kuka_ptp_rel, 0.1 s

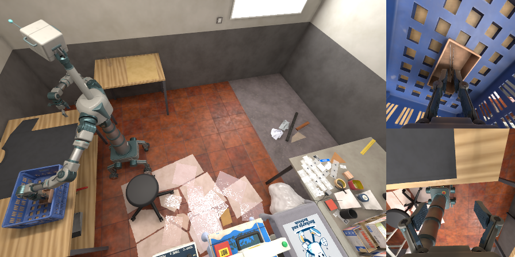R joints 77 49 -75 132 85 -97 80, 350 -160 705, 0 3 -100, 2 -100 -3, 96. L joints 53 67 -62 69 79 -78 -64, 466 575 553, -1 0 -100, -89 -45 0, 14. Torso joints 404. Base. Camera -573 1063 2041, -15 -53 -84, -98 20 5

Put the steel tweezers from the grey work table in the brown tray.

L: PTP_REL {A1 1.86, A2 0.73, A3 0.94, A4 1.03, A5 0.29, A6 -3.27, A7 0.18}
L: GRIP(54.0)
